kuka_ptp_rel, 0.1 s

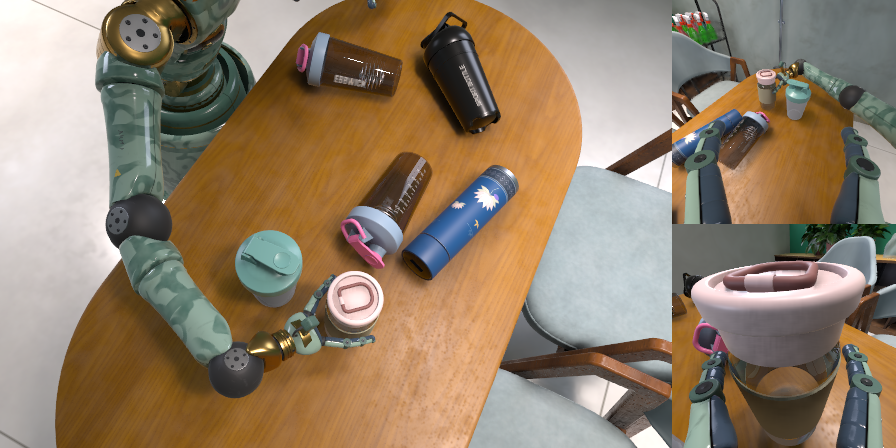R joints 77 59 -37 47 137 -80 9, 562 -361 108, 52 82 -23, 84 -54 0, 83, tips 0 -50 97, 0 49 97. L joints 103 26 -36 126 -98 75 -60, 375 -49 310, 33 -87 -37, -93 -36 -1, 83, tips 0 50 96, 0 -49 97. Torso joints 57. Camera 597 -544 794, -14 39 -91, 90 44 4

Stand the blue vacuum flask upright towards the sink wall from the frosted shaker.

R: PTP_REL {A1 2.94, A2 0.73, A3 0.03, A4 -0.21, A5 -1.33, A6 -1.68, A7 2.38}
